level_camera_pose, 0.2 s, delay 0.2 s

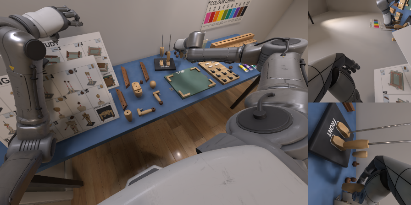R 201 429 798, 39 70 60, -84 0 54, 9, tips 16 32 134, 17 67 135, 7 47 73, -11 44 65. L -350 189 508, -29 53 80, -72 42 -54, 104, tips 9 10 133, 25 -112 135, 7 -113 135, -11 -113 131. Base. Head -27 52. Camera 507, 0 79 61, 100 0 0
R550607450539570560416500554009t500500500i500500500m500500500r500500500 L412547377471553580428542446104t500500500i500500500m500500500r500500500 B500500500 E500500

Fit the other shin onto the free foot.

R550585449537570561415500552000t501513497i502487496m500500495r500502496
